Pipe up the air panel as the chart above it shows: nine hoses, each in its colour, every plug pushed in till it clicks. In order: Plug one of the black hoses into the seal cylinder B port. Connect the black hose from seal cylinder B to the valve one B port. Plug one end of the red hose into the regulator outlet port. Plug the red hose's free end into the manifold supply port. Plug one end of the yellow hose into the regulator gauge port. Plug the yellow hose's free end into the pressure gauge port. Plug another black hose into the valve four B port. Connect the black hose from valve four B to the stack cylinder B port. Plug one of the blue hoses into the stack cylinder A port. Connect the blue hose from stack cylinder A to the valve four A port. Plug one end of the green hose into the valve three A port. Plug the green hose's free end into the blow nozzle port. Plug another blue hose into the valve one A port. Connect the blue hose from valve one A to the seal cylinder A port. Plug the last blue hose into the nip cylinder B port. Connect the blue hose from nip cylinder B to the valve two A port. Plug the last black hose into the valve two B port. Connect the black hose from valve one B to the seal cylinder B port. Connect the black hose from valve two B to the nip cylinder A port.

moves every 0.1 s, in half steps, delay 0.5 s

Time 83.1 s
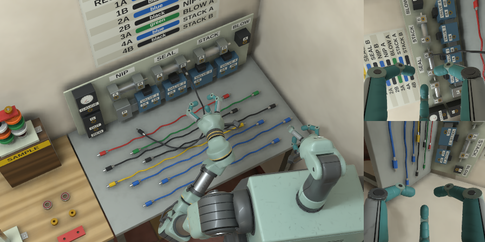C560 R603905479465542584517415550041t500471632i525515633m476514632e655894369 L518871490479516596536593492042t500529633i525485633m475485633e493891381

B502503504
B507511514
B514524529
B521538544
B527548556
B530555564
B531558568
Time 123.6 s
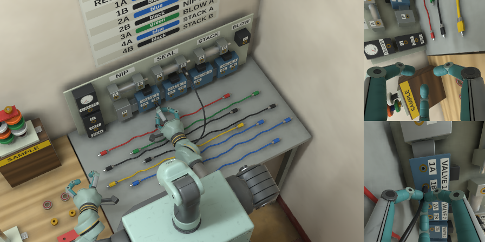C560 R476923514454508589552421534004t500488634i507504631m491505634e536894404 L415905431481542589543585469041t500529632i525486633m475486633e407884311

R495494497
R496494500
hold
R498496504
hold
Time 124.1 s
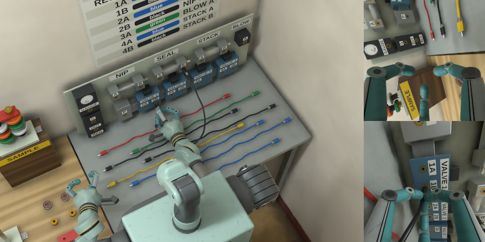C560 R476923514454508589551421534004t500488634i507504631m491505634e535894404 L415905431481542588543585469041t500529632i525486633m475486633e407884311

R496494503
R496494503
R497492501
R497490501
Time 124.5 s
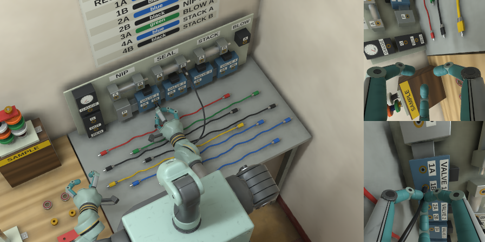C560 R476922514454508589551421534004t500488634i507504631m491505634e535894404 L415905431481542589543585469041t500529632i525486633m475486633e407884311

R498490499
R499490497
R498492499
R500494500
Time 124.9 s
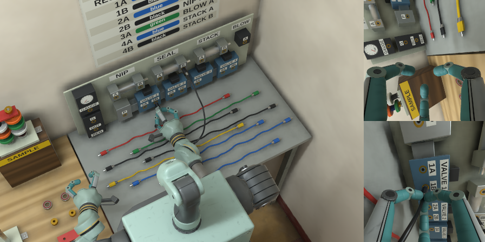C560 R476922514454508589551421534004t500488634i506504631m491505634e535894404 L415905431481542588543585469041t500529632i525486633m475486633e407884311

R501492498
R502492501
R499494502
R498496504
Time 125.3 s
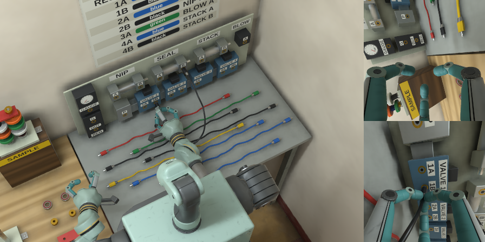C560 R476922514454508589551421534004t500488634i506504631m491505634e535894403 L415905431481542588543585469041t500529632i525486633m475486633e407884311

R498496504
hold
hold
R501492503
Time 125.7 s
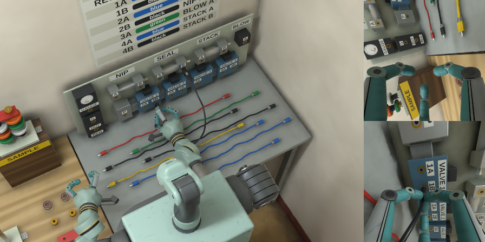C560 R476921514454508589551421534004t500488634i506504631m491505634e535894403 L415905431481542588543585469041t500529632i525486633m475486633e407884311

hold
R504490502
R504492500
R504492502
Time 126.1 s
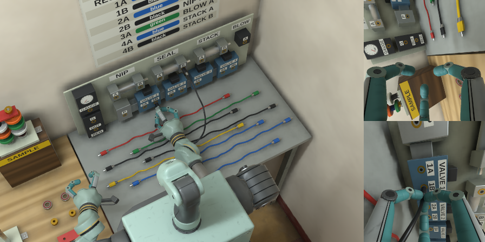C560 R476921514454508589551421534004t500488635i506504631m491505634e535894403 L415905431481542589543585469041t500529632i525486633m475486633e407884311

R504494502
R504496500
R504496502
R500496504
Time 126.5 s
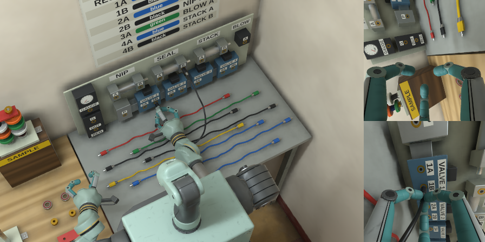C560 R476921514454508588551421534004t500488635i506504631m491505634e536894403 L415905431481542588543585469041t500529632i525486633m475486633e407884311

hold
R500494504
hold
R503496504
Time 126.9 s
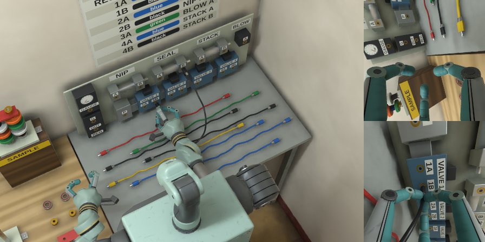C560 R477921514454508588551421534004t500488635i506504631m491505634e536895403 L415905431481542588543585469041t500529632i525486633m475486633e407884311

R505496503
hold
R506496501
R504498500
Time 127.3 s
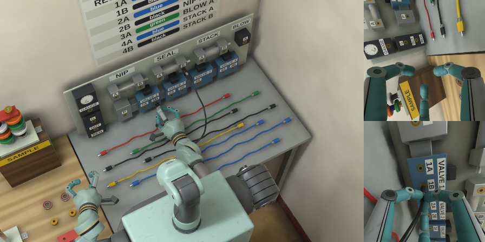C560 R477921514454508588551421534004t500488635i506504631m491505634e536895403 L415905431481542589543585469041t500529632i525486633m475486633e407884311

R505498503
R504498505
hold
R500494504
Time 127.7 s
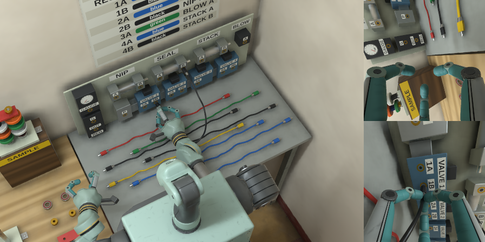C560 R477921514454508588551421534004t500488635i506504631m491505634e537895403 L415905431481542588543585469041t500529632i525486633m475486633e407884311

Rt500519484i481488483
hold
R498494504
hold
